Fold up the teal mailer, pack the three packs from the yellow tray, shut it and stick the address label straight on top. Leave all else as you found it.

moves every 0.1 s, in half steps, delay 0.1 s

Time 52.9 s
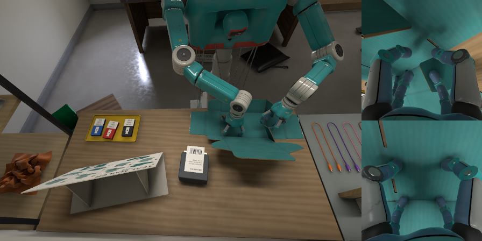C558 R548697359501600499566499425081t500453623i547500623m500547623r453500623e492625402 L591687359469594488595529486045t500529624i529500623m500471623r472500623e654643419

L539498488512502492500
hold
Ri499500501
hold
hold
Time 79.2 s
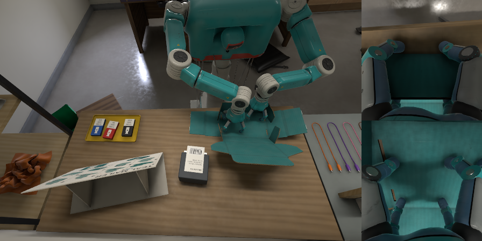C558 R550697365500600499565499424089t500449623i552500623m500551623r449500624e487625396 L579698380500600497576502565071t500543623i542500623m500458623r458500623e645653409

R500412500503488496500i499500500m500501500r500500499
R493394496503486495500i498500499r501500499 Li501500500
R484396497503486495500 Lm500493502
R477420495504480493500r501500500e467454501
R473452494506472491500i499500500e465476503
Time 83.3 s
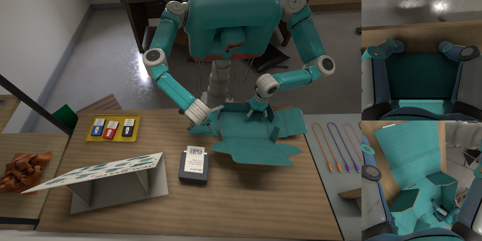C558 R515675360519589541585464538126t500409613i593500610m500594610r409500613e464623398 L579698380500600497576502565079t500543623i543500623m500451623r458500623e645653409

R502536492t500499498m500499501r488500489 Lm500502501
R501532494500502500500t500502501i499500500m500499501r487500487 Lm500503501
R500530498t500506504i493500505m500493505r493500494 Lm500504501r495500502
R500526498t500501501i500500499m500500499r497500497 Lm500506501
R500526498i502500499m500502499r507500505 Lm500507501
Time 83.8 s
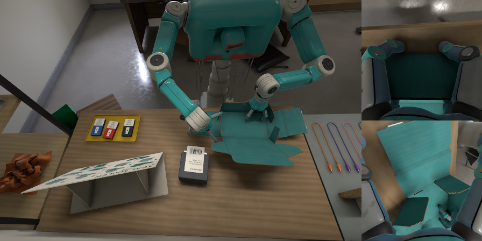C558 R515685359520589541586464537126t500411612i589500613m500588613r401500606e466629398 L579699380500600497576502565078t500543623i543500623m500451623r458500623e645653409

R517528487t500497498m500504497 Lm500508501
R540530474i502500499 Lm500509501
R554528466 L504520501m500510501r494500502
R541516480496502497500 Lm500511500
R523496499493504492500 Lm500512500
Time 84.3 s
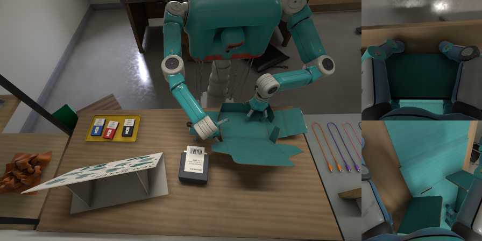C558 R523692354520589541586464537126t500408610i592500611m500591611r409500611e481632397 L579698379500600497576502565078t500543623i543500623m500452624r458500623e645653409

R508486510493506492500r499500499 Lm500513500
R509484516493508492500e438492503 Lm500513499
R510486521492512490500r498500498 Lm500512499
R510488522492516490500 Lm500512499
R510490522491518492500r498500498 Lr495500501
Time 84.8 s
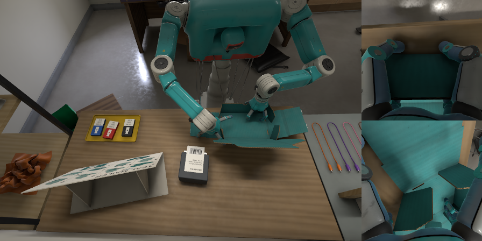C558 R526690358530589533585459532126t500408610i592500611m500591611r409500611e470632398 L579698379500600497576502565069t500543623i543500623m500460623r457500623e645653409

R512494523491518492500
R514496521491520492500 Lm500504500
R516498522489522494500
R518498522489524496500 Lm500503500
R520498523491524494500 Lm500502501r496500502
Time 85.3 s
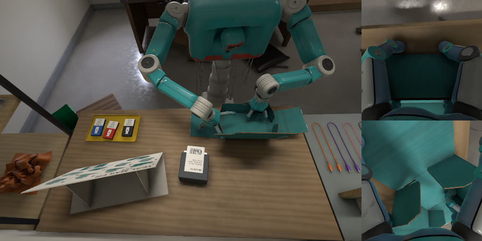C558 R530689363541590518588456519126t500408610i592500611m500591611r408500611e456633402 L579699379500600497576502565068t500543623i543500623m500461623r456500623e645653409

R518498514493524494500 Lm500501501
R515500505493522496500
R514502503495520497500 Lm500500501
R514502501496520497500 Lm500499501
R513500505498520500500 Lm500498501r497500502
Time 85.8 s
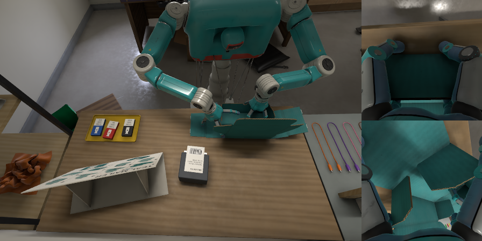C558 R534689366547588503588453503126t500408610i592500611m500591611r408500611e450634404 L579699379500600497576502565068t500543623i543500623m500461623r457500623e645653409

R514500509498522500500 Lt500500499
R511500506498514498500 Lm500497501
R505500503501506496500 Lm500496501
R504498501499500494500 Lm500495501
R504498499498500489500
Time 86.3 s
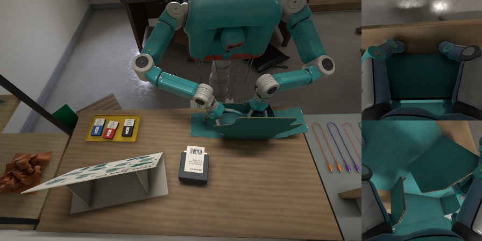C558 R537689367548587496587451492126t500408610i592500611m500591611r408500611e449634405 L579698379500600497576502565069t500543622i543500623m500461623r457500623e645653409

R504498499499500485500 Lm500494501
R504500499499498485500 Lt500499501m500493501
R504508499498498489500
R504516499499498494500i498500501m500497502r503500502e499512504 Lm500492501
R504518501t500506504i494500504m500493505r507500505e500508502 Lm500491501r498500501
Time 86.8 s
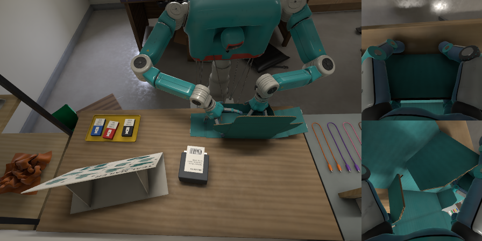C558 R537688367555583495583444492126t500405608i592500611m500591611r408500611e446637407 L579698379500600497576502565068t500542623i543500623m500460623r457500623e645653409

Ri493500504m500492505r508500505
Ri495500504 Lt500501500m500491501
Ri497500502
Rt500504503i500500501m500501499r504500503 Lm500490501
Rt500503503i501500499m500503498r503500502
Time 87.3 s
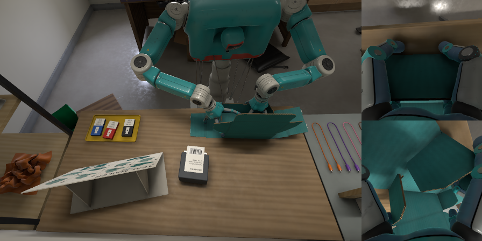C558 R537688367554584494583445492126t500406608i587500614m500584616r410500612e446635406 L579699379500600497576502565070t500543623i543500623m500459623r456500623e645653409

R506514499t500502502i502500498m500504497r502500501 Lr499500502
R506510499502494492500i502500498m500504498r501500501 Lm500490502
R507508497502490492500t500502502i503500498m500503498 Lm500490502
R509508498500488492500m500503499r501500501
R509510496499488494500i502500499
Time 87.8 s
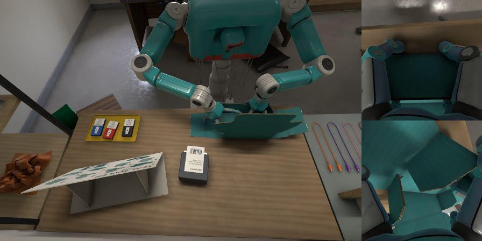C558 R538688367555584496583445494126t500406608i590500612m500588613r407500610e447636406 L579698379500600497576502565071t500543623i543500623m500458623r457500623e645653409

R509514498499490494500i500500501m500499500r504500502 Lm500490501r499500501
R508516500t500504504i496500503m500495503r507500505 Lr500500501
Rt500506505i494500504m500493504r509500506
hold
Ri496500502 Lm500493501r501500501
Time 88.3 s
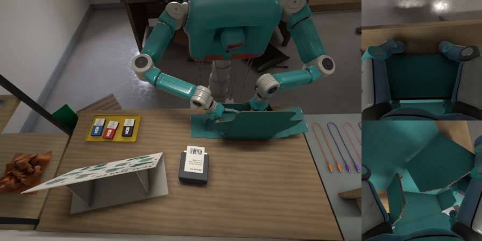C558 R538688367554584497584446495126t500406608i587500614m500585615r408500611e448636406 L579698380500600497576502565074t500543623i543500623m500456624r456500623e645653409

Rt500505503i499500500m500499500r507500504
Ri497500503m500501500
Rr506500504 Lr502500501
R508514500 Lm500494500
Ri495500504
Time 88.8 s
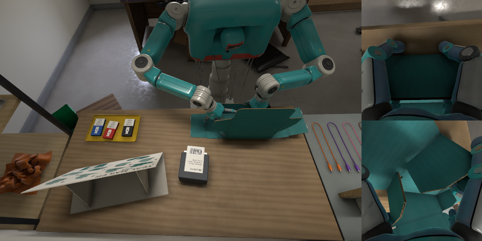C558 R538689367554584497584446496126t500406608i586500616m500584616r409500611e448636406 L579698380500600497576502565074t500543623i543500623m500456623r456500623e645653409

Ri492500505 Lr502500500
Ri490500506
Lm500495501r503500501
Lr503500501
Lm500496501
Lr504500501
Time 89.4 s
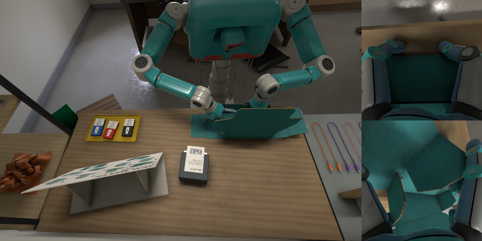C558 R538688367554584498584445496126t500406608i581500619m500584616r409500611e448636406 L580699380500600497576502565074t500543623i543500623m500456623r456500623e645653409

hold
Lm500497501
hold
L503512505m500497502r505500501
L503498507
L503470507m500498501r505500501e504478491
Ri503500497 L501432504504500503500m500500501r502500500e511444478
Ri505500496 L504404501m500503499r498500500e518418473
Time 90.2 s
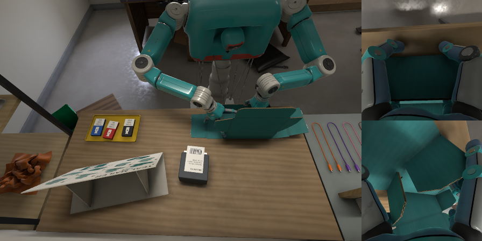C558 R538689367554584498584446497126t500406608i581500619m500584616r409500611e448636406 L580696381500600499576501565076t500543623i543500623m500453624r460500624e646652408

L510400502501500504500m500504499e519420479
Ri505500496 L527412498503500507500e536424493
Ri502500498 L555432491502498509500e563444513
Ri498500501 L581454486502498511500e581468533
L593476485501500513500
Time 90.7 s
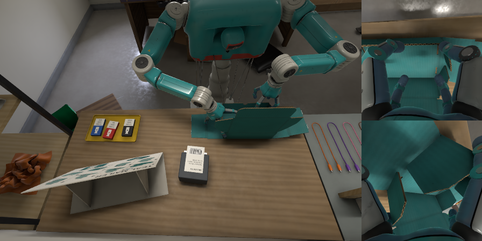C558 R538689367554584498584446497126t500406608i587500614m500584616r409500611e448636406 L586673380495600500575504566073t500543623i543500623m500457623r458500624e655632405

L597486484501500513500
L599490484502498511500
L597492484500498510500
L597492484500498510500
L579492486500500508500
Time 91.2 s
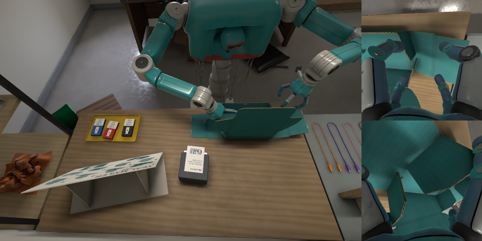C558 R538689367554584498584446497126t500407608i587500615m500584616r409500611e448636406 L612669376484599500574512567073t500543623i543500623m500457623r458500624e676629420

L540494492501500504500
L509498496
hold
hold
Ri492500506r505500505
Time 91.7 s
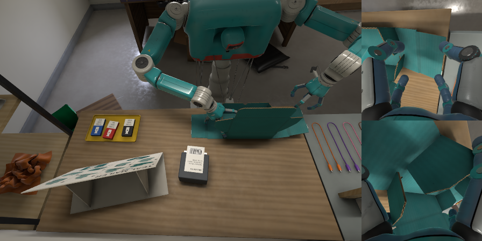C558 R538689367554584498584446497126t500407608i587500615m500584616r409500611e448636406 L622668375480598501573515567073t500543623i543500623m500457623r458500624e682627426

hold
Ri493500505
Ri495500503
Ri494500503r507500506
Rr509500507
hold
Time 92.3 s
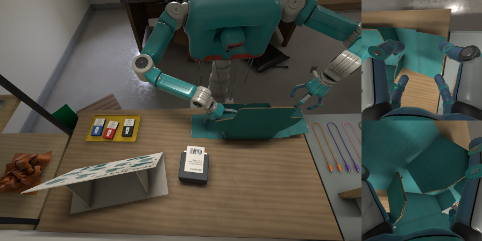C558 R538688367554584498584445497126t500407608i584500617m500584616r408500612e448636406 L622668375480598501573514567073t500543623i543500623m500457623r458500624e682627426

hold
hold
hold
R504516501502496492500 L515518485501498513500t500508500i508500500m500492500r491500500
R504514499504496493500 L529536471500498527500t500514500i514500500m500486500r485500500
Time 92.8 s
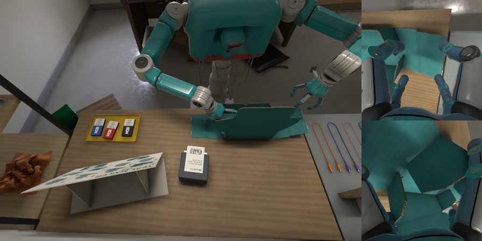C558 R538688367555584498584445497126t500407608i583500618m500584616r409500613e448636406 L622668375480598501573514567073t500543623i543500623m500457623r458500624e682627426

R506516499506496493500 L533546468502498531500
R506514499506496491500 L527548471502496529500
R504514501506498491500 L519562477502498521500
R504516501506498493500 L518574483
R504516501506496493500 L510566490500500502500
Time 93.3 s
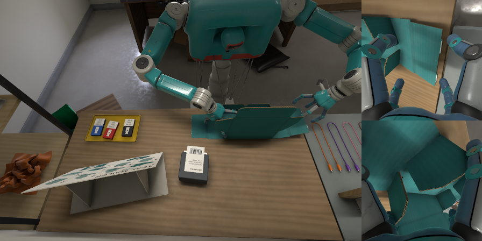C558 R538688366555584500584445495126t500407608i581500619m500584616r410500614e449636405 L629680368457590502566530569099t500556623i556500623m500444623r444500624e684637431

Rr505500503 L503548495
Rr504500503 L500526498
hold
Rr503500502
hold
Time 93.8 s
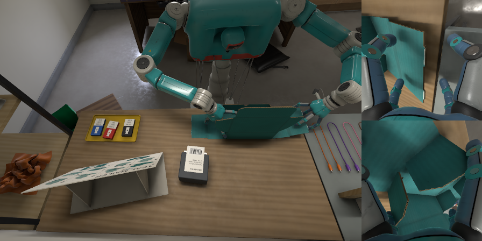C558 R538689366554584502584446495126t500407608i581500619m500584616r410500614e449636405 L630692366456590501566531569100t500557623i556500623m500443623r444500624e682642431

hold
hold
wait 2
L500498498
hold
hold
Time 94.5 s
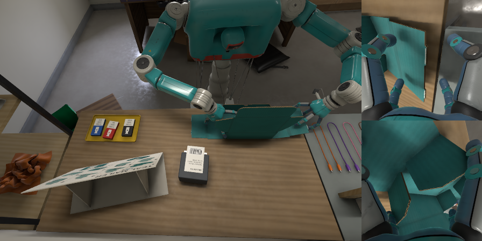C558 R538689366554584502584446494126t500407609i581500619m500584616r410500614e449636405 L630692366457590501566531569100t500557623i556500623m500443623r444500624e682642431

L500498500
Rr498500498
Rr497500497
Rr496500497
Rr496500496
Rr496500497
Rr499500499
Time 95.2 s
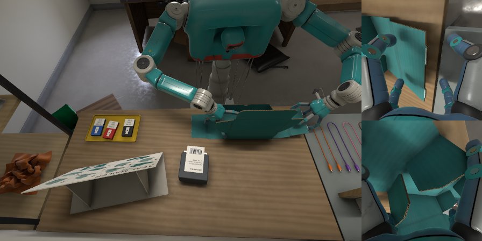C558 R538689366554584502584446495126t500407608i581500619m500584616r407500611e450636405 L630691366457590501566531569100t500557623i556500623m500443623r444500624e682642431

hold
hold
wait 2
L484498499501498506500
L468496497499498512500
L464488496501500515500
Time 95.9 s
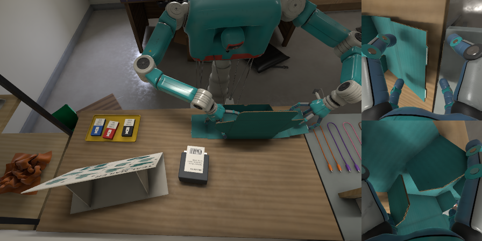C558 R538689366554584503584446495126t500407608i581500619m500584616r406500611e450636405 L629691366455589501565532569100t500557623i556500623m500443623r444500624e682642431

L466476495501500515500
L476462489
L481450486e494476480
L473436484
L461430483
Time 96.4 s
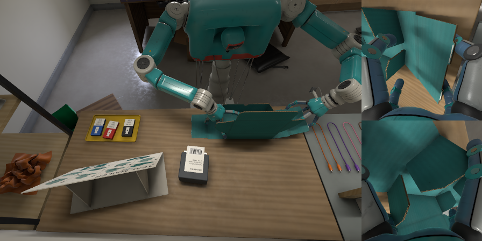C558 R538689366554584503584446495126t500407608i582500618m500584616r406500611e450636405 L621684364447585501561537569100t500557623i556500623m500443623r444500624e680641428

L448432485
L443440490
L438452493
L436464495
L437476497t500499500r500500499
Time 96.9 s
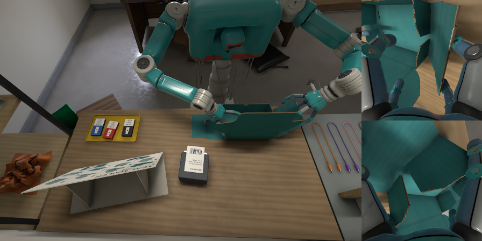C558 R538689366554584503584446495126t500407608i582500618m500584616r406500610e450636405 L607667361447585501561537570101t500557623i556500623m500443623r443500624e674636419

L443484498
L465492499
L488496498
hold
hold
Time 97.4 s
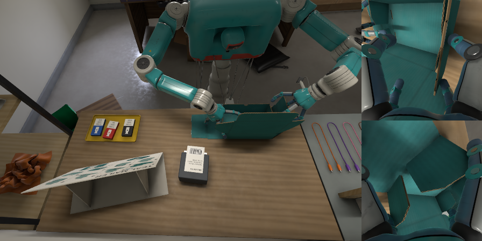C558 R538689366554584503584446495126t500407608i582500618m500584616r406500610e450636405 L596664360447585501561537569100t500557623i556500623m500443623r443500623e668635414

L484498501496500499500
L465498501491500496500
L442500502488500487500
L430504504488498481500t500499500
L432514504485498476500
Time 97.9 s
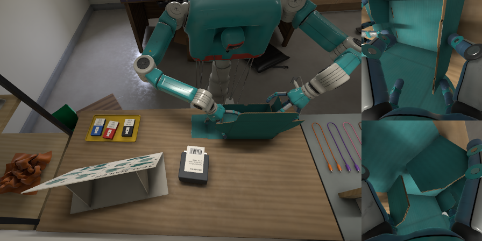C558 R539689366554584503584446495126t500407608i582500618m500584616r406500610e450636405 L589664360451587496563538567100t500557623i556500623m500443623r443500623e664634411

L446524505481496474500t500498500
L462526504482496478500
L475524503487496483500
L483522503489496485500
L483522503487496485500t500496501
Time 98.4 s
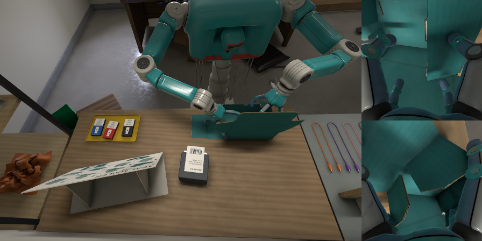C558 R538689366554584503584446495126t500407608i582500618m500584616r406500610e450636405 L577669361471594483569533564101t500558623i556500623m500443623r443500623e654632405

L485524501486496487500
L488524499488496487500
L489524502489496485500
L489524502487494485500t500498500
L494530501483492482500t500499500
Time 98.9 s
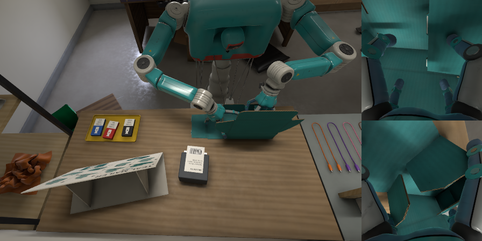C558 R538689366554584503584446495126t500407608i582500618m500584616r406500611e450636405 L574675361485595471572530563099t500555623i556500623m500443623r443500623e648632402

L502538500478490477500e475504493
L506538499478490477500t500501500
L511536498484490480500
L515536497492492480500t500502500
L519536498497496477500t500503500
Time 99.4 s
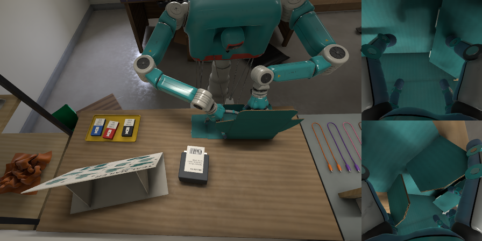C558 R538689366554584503584446495126t500407608i582500619m500584616r407500611e450636405 L574684361506589455572527564097t500554623i556500623m500443623r443500623e641634400

L519532498502502480500t500504500
L518524500505506485500
L518514502504508493500t500505500
L518506502502508498500
L521504498t500507499
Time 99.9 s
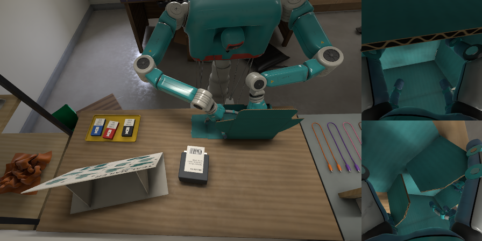C558 R538689366554584503584446495126t500407608i581500619m500584616r407500611e450636405 L578691362519588456577515562096t500553623i556500623m500443623r443500623e638635400

Ri497500502r504500503 L523504497t500509499
Ri496500502r506500505 L521504498t500512499
Rr507500505 L519504498t500514499
R500516502502500492500 L519504498t500516499
Rr502500501 L517504497t500518498
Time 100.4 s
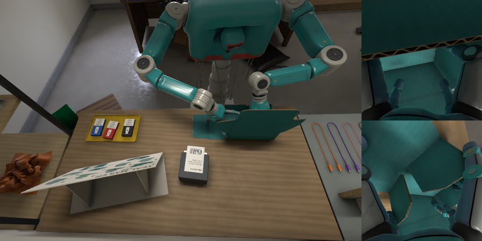C558 R539688366555584503584445495126t500411611i577500621m500584616r411500615e450636405 L581691362518588456578515561092t500549623i556500623m500443623r443500623e641635401

Rr502500501 L515506497t500520498
Rr503500502 Lt500521498
Rr506500504 Lt500522497
Lt500523497
Rr499500499 Lt500519496
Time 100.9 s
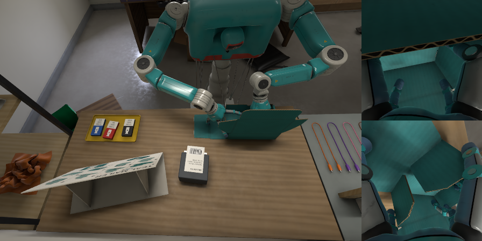C558 R539688366555583503583445495126t500416614i576500621m500584616r415500617e450636405 L582691362518588456578515561098t500554624i556500623m500443623r443500623e642635401

Rr494500496 Lt500520496
R495518503 L515504497
Rr496500498 L519502496500502498500
R493518503r497500498 L526502495t500520495
R491520502r497500498 L528502496
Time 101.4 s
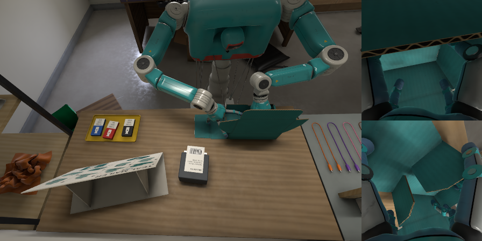C558 R539688366556583503583445495126t500418615i576500621m500584616r412500615e450636405 L582691361518588456578515561099t500556624i556500623m500443623r443500623e643635401

L525502497
R489520502 L523502497
L521502496
hold
Lt500519495
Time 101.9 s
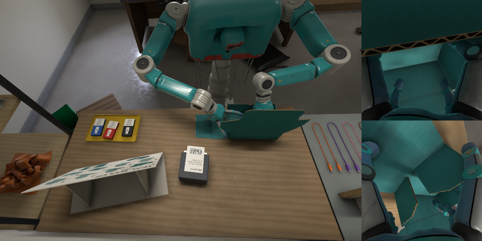C558 R539688366556583503583444495126t500422617i576500621m500584616r409500613e449637405 L585691361517588456578515561100t500556623i556500623m500443623r443500623e645635402

hold
Lt500519495
L516502499
L519502498
L523504497t500519496
R491520502 L525504497
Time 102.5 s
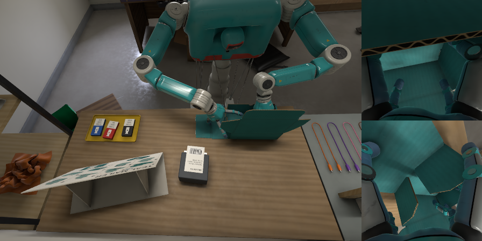C558 R539688366556583503583444495126t500423617i576500621m500584616r409500613e449637405 L585691361517588456578515561100t500557623i556500623m500443623r443500623e645635402

R489520502 L525504497
L527504498
R489518502 L528504496
L521504496t500516496
hold
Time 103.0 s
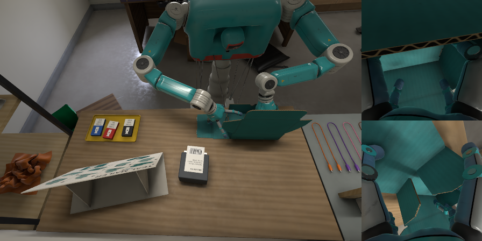C558 R539688366557582503582443495126t500428619i576500621m500584616r409500613e449637406 L588691361518588456578515561102t500559623i556500623m500443623r443500623e647635403

hold
L521504496t500515496
L524506495
L523508497500504502500t500514496
R488518499 L521510498499506506500
